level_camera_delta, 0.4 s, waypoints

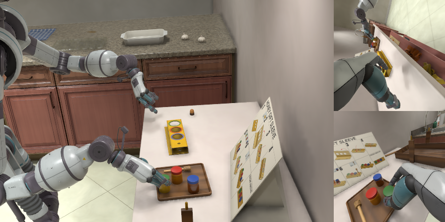R -76 895 1209, 60 71 38, 53 0 -85, 20, tips 21 30 153, 22 87 154, 9 55 80. L -119 876 1808, 67 74 5, 2 -8 100, 74, tips 21 6 153, 22 -122 154, 9 -54 93. Camera 1815, -3 45 89, 100 7 0

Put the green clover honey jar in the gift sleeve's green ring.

R502424516500498500485t502523494i503479494m500501498 L500500500500500500499t500499500i500500500m500500500
